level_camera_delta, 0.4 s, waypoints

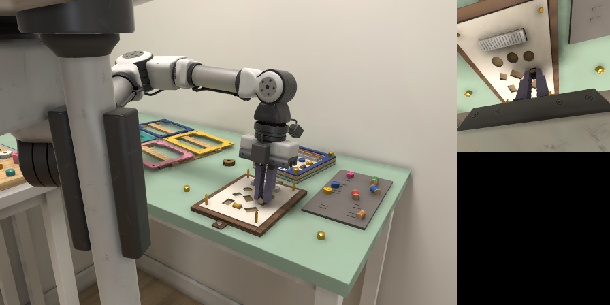R 76 340 667, -8 99 -12, 83 0 -56, 11. Base. Camera 371, 0 35 94, 100 -1 0

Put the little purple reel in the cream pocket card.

R501505501504500497495 B500500500
